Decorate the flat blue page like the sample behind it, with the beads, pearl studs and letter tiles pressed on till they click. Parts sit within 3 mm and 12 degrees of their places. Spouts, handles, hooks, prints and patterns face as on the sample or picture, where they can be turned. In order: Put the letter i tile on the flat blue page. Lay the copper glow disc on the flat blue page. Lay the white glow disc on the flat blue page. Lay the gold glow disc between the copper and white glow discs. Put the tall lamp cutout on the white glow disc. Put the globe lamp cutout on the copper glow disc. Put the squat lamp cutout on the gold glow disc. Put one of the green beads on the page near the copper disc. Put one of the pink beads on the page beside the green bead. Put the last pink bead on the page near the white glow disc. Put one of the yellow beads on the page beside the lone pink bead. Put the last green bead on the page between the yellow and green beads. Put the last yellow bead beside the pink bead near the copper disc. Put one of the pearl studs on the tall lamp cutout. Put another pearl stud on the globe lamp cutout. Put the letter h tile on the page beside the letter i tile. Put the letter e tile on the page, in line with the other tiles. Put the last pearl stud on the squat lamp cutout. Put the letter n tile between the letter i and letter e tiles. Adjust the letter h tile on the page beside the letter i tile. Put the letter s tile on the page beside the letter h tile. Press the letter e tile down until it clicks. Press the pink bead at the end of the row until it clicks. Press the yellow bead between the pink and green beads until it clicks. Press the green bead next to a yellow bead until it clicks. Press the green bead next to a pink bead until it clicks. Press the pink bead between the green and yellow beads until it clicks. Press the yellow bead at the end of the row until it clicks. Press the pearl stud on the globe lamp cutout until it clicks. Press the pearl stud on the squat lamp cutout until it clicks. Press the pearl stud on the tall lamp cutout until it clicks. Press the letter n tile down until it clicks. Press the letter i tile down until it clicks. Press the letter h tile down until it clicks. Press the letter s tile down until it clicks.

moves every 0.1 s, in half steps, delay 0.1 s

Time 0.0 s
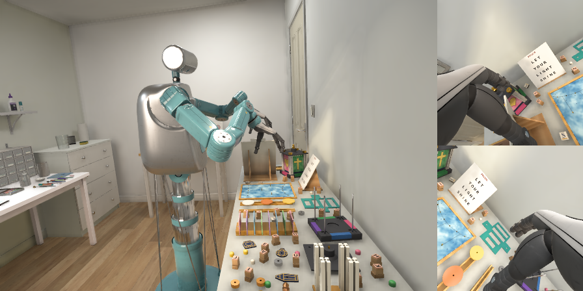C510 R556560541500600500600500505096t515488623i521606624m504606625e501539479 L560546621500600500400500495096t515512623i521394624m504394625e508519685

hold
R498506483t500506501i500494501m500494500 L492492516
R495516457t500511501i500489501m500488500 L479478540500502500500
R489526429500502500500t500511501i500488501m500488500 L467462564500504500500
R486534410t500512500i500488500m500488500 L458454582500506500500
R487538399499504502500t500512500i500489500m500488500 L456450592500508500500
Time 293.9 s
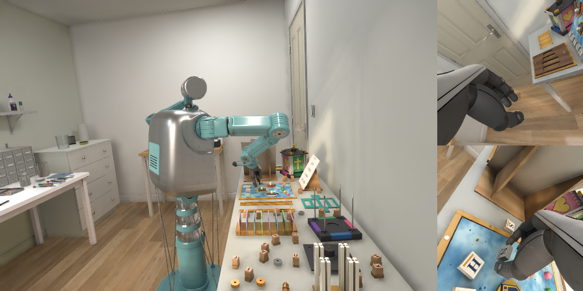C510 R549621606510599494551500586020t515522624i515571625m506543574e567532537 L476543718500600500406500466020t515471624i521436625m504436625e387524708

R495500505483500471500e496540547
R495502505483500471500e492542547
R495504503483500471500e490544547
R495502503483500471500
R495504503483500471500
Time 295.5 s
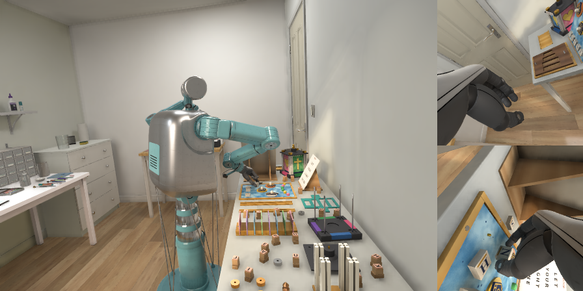C510 R549621607555577467551500586015t515525624i516568625m506543574e562549563 L476543718500600500406500466020t515471624i521436625m504436625e387524708

Rt500503500i500495500
Rt500505500i500495500
Rt500503499i500498499
Rt500505499i500496499m500500498
Rm500500497
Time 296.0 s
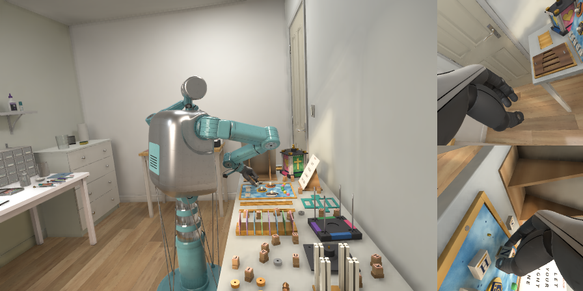C510 R549621607555577467551500586011t515527625i515563626m506543574e562549563 L476543718500600500406500466020t515471624i521436625m504436625e387524708

Rt500506499i500494499
R500496500i501494499m500500497
R500492500502502501500
R502490499507500512500
R505490497512500524500m500500498
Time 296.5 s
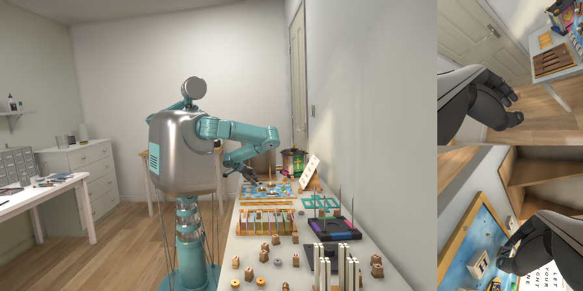C510 R549620607555577467552500586010t515528625i515563626m507544570e562549563 L476543718500600500406500466020t515471624i521436625m504436625e387524708

R507492496517500529500e518470437
R505496497517498529500
R505496497517498529500
R505498497519500530500
R505498495519500532500
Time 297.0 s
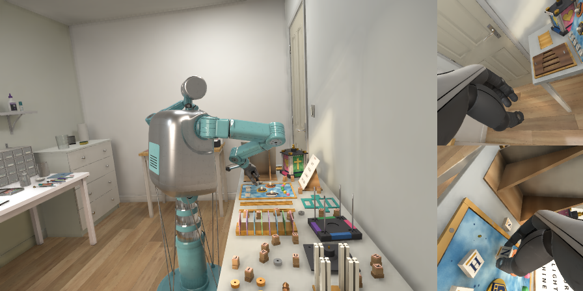C510 R549619606534592480551500586010t515528625i515563626m507544569e566543547 L476543718500600500406500466020t515471624i521436625m504436625e387524708

R505498497517498531500
R505500497517498529500
R507502498517500529500e495486441
R507502496517500531500
R507500496517498531500
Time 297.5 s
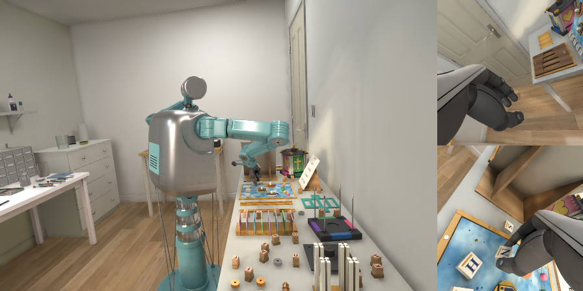C510 R549619606508600495550500586010t515528625i515563626m507544569e565539529 L476543718500600500406500466020t515471624i521436625m504436625e387524708

R505500497517498529500
R505502497517500529500
R505502497517500531500
R505504497517498531500
R505502497519498532500
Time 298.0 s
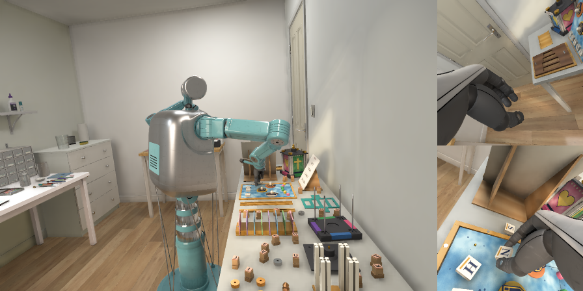C510 R550619606480597511550501587010t515528625i515563626m507544569e563537517 L476543718500600500406500466020t515471624i521436625m504436625e387524708

R505502497519500530500
R505502497517500529500
R505504497515498529500
R504506499510498519500
R502510501
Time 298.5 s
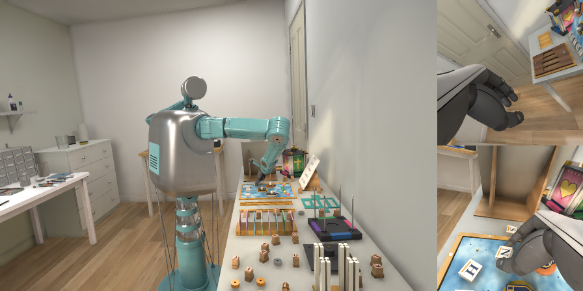C510 R550620605455586525549500587010t515528625i515563626m507544569e563534517 L476543718500600500406500466020t515471624i521436625m504436625e387524708

hold
hold
hold
R500504500501502498500
R500506500
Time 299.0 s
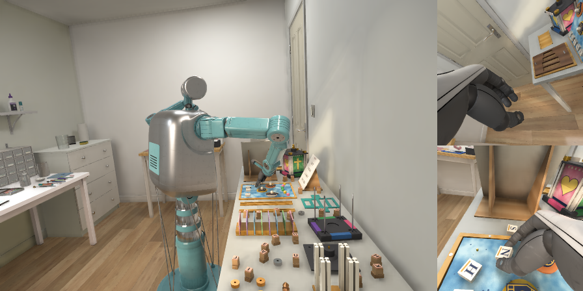C510 R550621606452584526548500588010t515528625i515563626m507544569e563534518 L476543718500600500406500466020t515471624i521436625m504436625e387524708

hold
hold
hold
Rt500503499i500497499
Rt499500500i500500501
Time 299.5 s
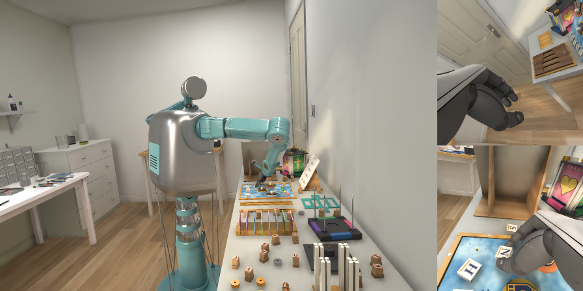C510 R550622606453584527549500587010t515528625i515563626m507544569e563535517 L476543718500600500406500466020t515471624i521436625m504436625e387524708

Rt500499500i500501500
Rt500498500i500502500
Rt500497500i500502499
Rt500496500i500503500
Rt500491500i500510499m500500502
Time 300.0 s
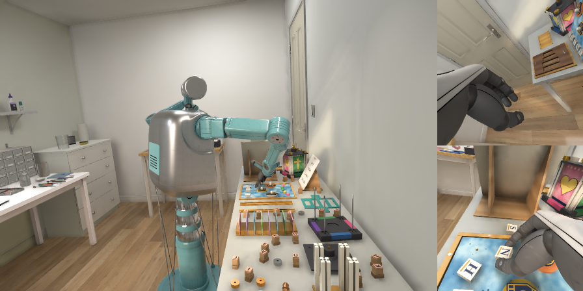C510 R550622606453584527549500587013t516526624i515565626m507544568e563535517 L476543718500600500406500466020t515471624i521436625m504436625e387524708

Rt499490500i500508500
Rt499491500m500501503
Ri500501500m500500504
hold
Ri500499500
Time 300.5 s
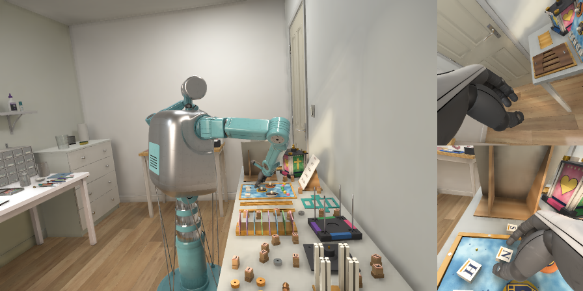C510 R550622606453584527549500587026t516517624i515573626m507544572e563535517 L476543718500600500406500466020t515471624i521436625m504436625e387524708

R500500500t499499500
R500496500t499500500
R500490500
R500480500t500503500
R500468500t500505500
R500458500
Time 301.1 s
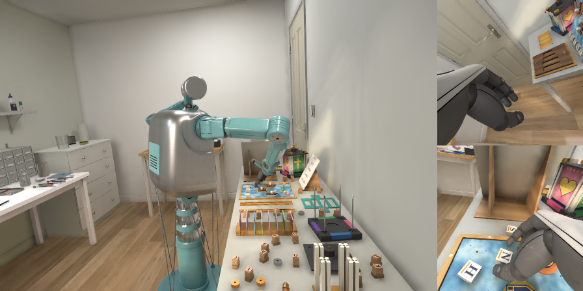C510 R550620606453584527549499587026t515517624i515573626m507544574e563533517 L476543718500600500406500466020t515471624i521436625m504436625e387524708

R500462500
hold
hold
hold
Rt500499500i500502500m499500501
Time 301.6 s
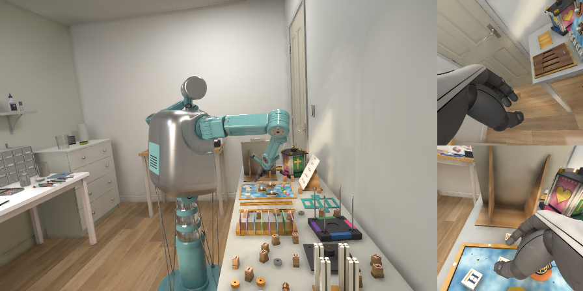C510 R550613605453584527549500587022t515521624i515572626m507544574e563527516 L476543718500600500406500466020t515471624i521436625m504436625e387524708

Rt500492501i500510501m499501512
Rt500480501i502521501m498514535
Rt500472499i502528499m498537547
Rt500474498i502523497m498558539
Ri504513497m500546518
Ri504505499m500528503
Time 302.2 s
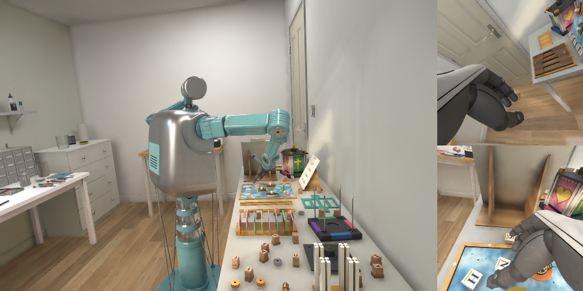C510 R550613606453584527549500587077t515496625i517601625m504575622e563527516 L476543718500600500406500466020t515471624i521436625m504436625e387524708

Rm500513499
hold
R499498502500498500500t500508501i500496501m500494500
R499496502499492498500t500514501i500489501m500488500
R501492502499488496500t500515501i500485501m500488500
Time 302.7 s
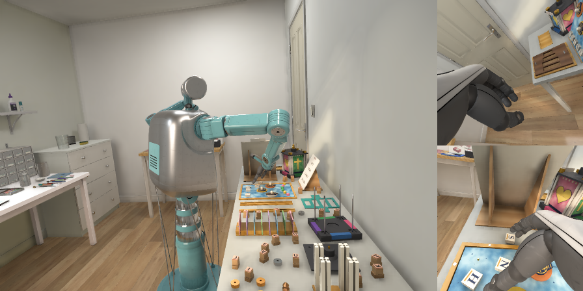C510 R550613606453584527549499587096t515489623i521605625m504604625e563527517 L476543718500600500406500466020t515471624i521436625m504436625e387524708

R501490502499484496500t500513500i500488500m500488500e506470526
R499492502497482495500t500513500i500490500m500488500e505478522
R498494501495480495500t500514500i500489500m500488500e504484517
R500498500496480493500t500513500i500489500m500488500
R502496501496478491500t500511500i500489500m500488500
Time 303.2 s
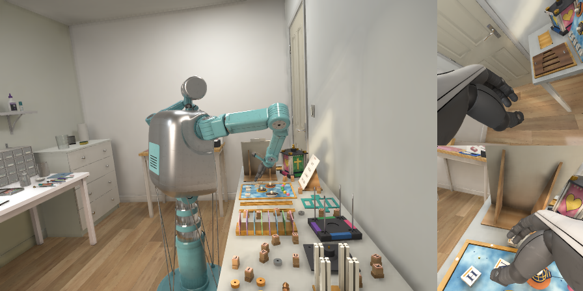C510 R550611606453587518535500593058t515511624i521585626m504584625e564521523 L476544718500600500406500466020t515471624i521436625m504436625e387525708

R499496502496474491500t500504500i500492500m500493500e504484526
R499494504497468489500t500502500i500497500m500499500
R499494504499466487500i500497500m500498500
R498492501499466487500i500499500m500499500
R498492501499466489500t500502499i500496499m500498499e501490519
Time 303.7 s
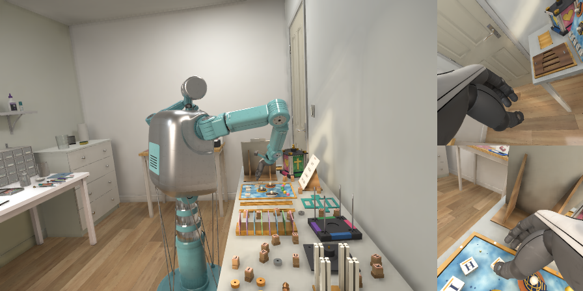C510 R550610606459591505511500599039t515520624i521574626m504574625e565517529 L476543718500600500406500466020t515471624i521436625m504436625e387524708

R497492503499464487500t500502500i500497500m500497500e502498517
R497494503501466488500t500502500i500497500m500499500e502504515
R498494501501466488500t500503500i500498500
R498494499503466488500t500501500i500499500m500499500e502510507
R498494501503466488500i500501500m500499500e502514499
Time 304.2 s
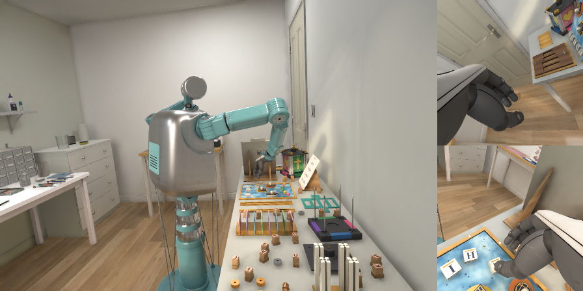C510 R550608606470595493479501598033t515523624i521570625m504571625e566515534 L476543718500600500406500466020t515471624i521436625m504436625e387524708

R496494499503466488500i500501500
R498492501505466489500e502514501
R496494501507466489500e502520499
R496498499507466489500e502522499
R494500498507466489500e502520501
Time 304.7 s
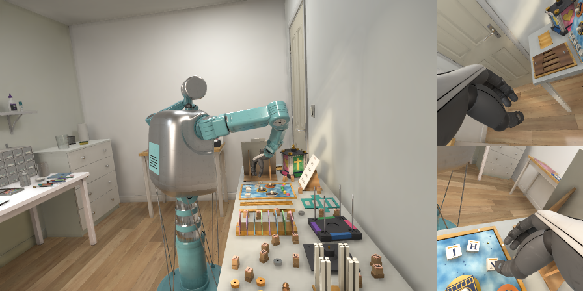C510 R550607606483598490450501586032t515523624i521571625m504570625e566519534 L476543718500600500406500466020t515471624i521436625m504436625e387524708

R494504498507466489500
R497506497506466491500
R497506497508464492500
R498504499510466492500
R498506499510466492500
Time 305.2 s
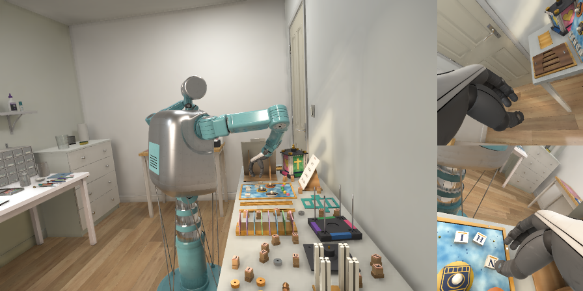C510 R549608605495600493425501566032t515523624i521571625m504570625e567523535 L476543718500600500406500466020t515471624i521436625m504436625e387524708

R498510499508470494500
R498510499505476495500
R500506500503488497500
R500502500502496499500
hold
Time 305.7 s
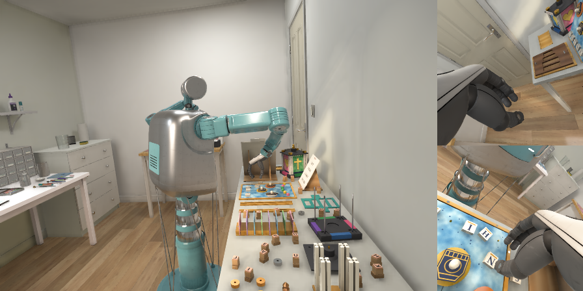C510 R549610606501600499412502547032t515523624i521571625m504570625e567525537 L476543718500600500406500466020t515471624i521436625m504436625e387524708

hold
R501518498
R501536498
R499544498
R499542498
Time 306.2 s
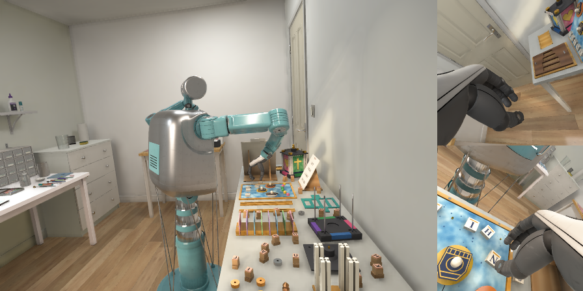C510 R549613605501600500412501547032t515523624i521571625m504570625e567527537 L476543718500600500406500466020t515471624i521436625m504436625e387524708

R501534498
R500524500
R500516500498500499500
R500510500
hold
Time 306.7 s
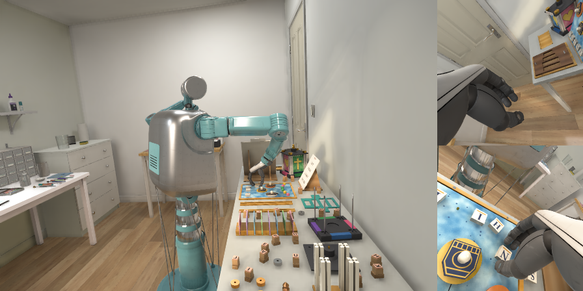C510 R549621605501600499412502547032t515523624i521571625m504570625e567532539 L476543718500600500406500466020t515471624i521436625m504436625e387524708

hold
Rt500502500i500498500m500498500
Rt500504500i500495500m500496500
R500500500t500504500m500495500
Rt500504500i500495500m500495500
Rt500504500i500495500m500495500
Ri500495500m500495500
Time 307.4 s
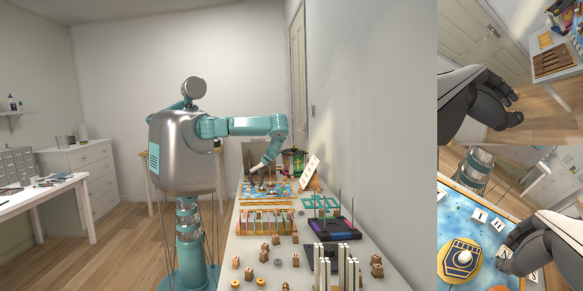C510 R549622605501600499412502547023t515527624i521566625m504566625e567532540 L476543718500600500406500466020t515471624i521436625m504436625e387524708

Rt500499500i500497500m500501500
Rt500504499i500498499m500500499
hold
Rt500506499i500498499m500498500
R500496500
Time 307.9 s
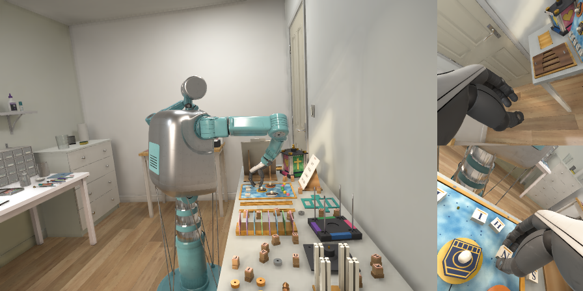C510 R549622605502600499412502547021t515528624i521564625m504564625e567532540 L476543718500600500406500466020t515471624i521436625m504436625e387524708

R500490500
R500484500
R500478500
R500470500
R500468500
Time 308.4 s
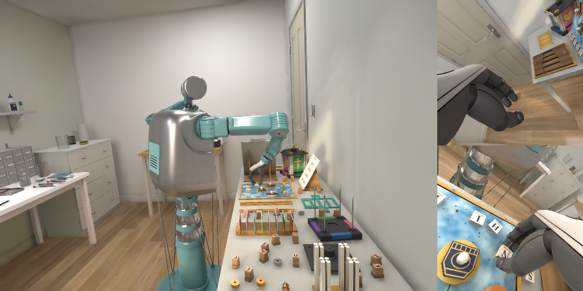C510 R549618605502600499412502547021t515528624i521564625m504564626e567530539 L476543718500600500406500466020t515471624i521436625m504436625e387524708

R500478500
hold
hold
hold
R488490482500494500500
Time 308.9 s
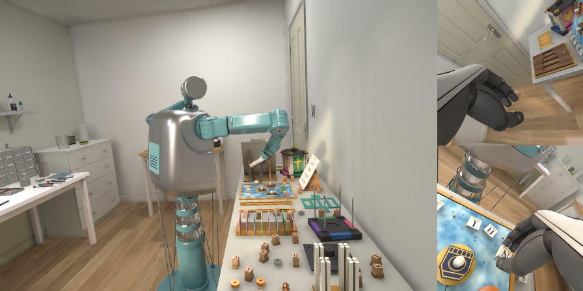C510 R549614605502600499412502547021t515528624i521564625m504564626e567528538 L476543718500600500406500466020t515471624i521436625m504436625e387524708

R474482464500486500500
R461490442500476500500
R452506430500468500500
R449516427500464500500e494518459
R452520432499466502500
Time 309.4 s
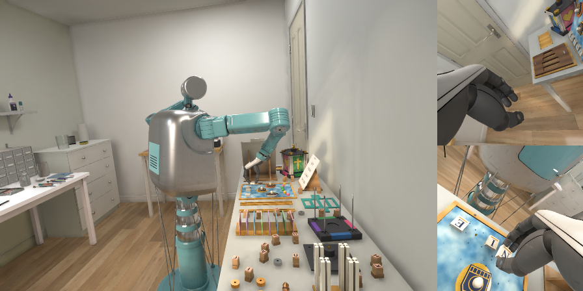C510 R540613592502600499404502529021t515528624i521564625m504564626e566526531 L476543718500600500406500466020t515471624i521436625m504436625e387524708

R462522447499476502500e494524467
R475522462500486500500e494524476
R487518480e495520486
R495514495t501504499m500497499
hold
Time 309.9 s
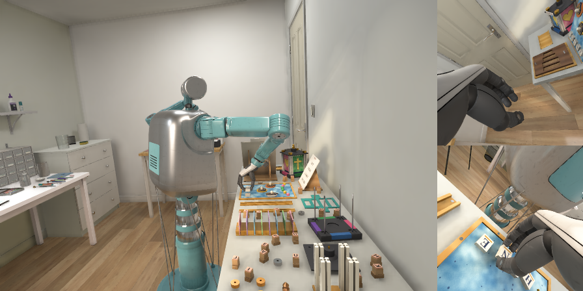C510 R532618582502600500401502513021t515528624i521564625m504564626e565532523 L476543718500600500406500466020t515471624i521436625m504436625e387524708

hold
hold
R500506500500496500500
R499510498500494500500
R499510498500494500500
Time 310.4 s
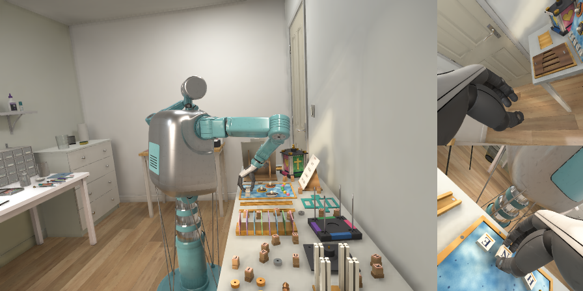C510 R532620582502600500401502512021t516528624i521564625m504563626e565533524 L476543718500600500406500466020t515471624i521436625m504436625e387524708

R500506500
R500506500
R500504500
R500504500
hold
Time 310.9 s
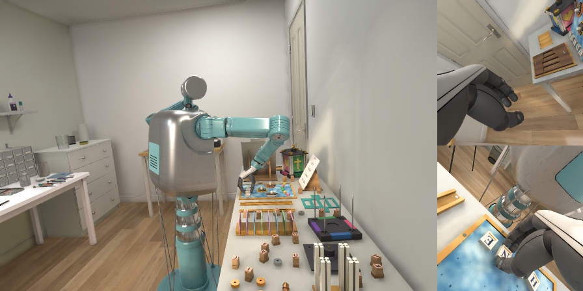C510 R532621582502600500401502510021t516528624i521564625m504563625e565534525 L476543718500600500406500466020t515471624i521436625m504436625e387524708

hold
hold
Rt500502500i500499500m500499500
Rt499500500i500499500m500499500
Rt500499500i500501500m500501500
R500498500t500498500i500502500m500502500
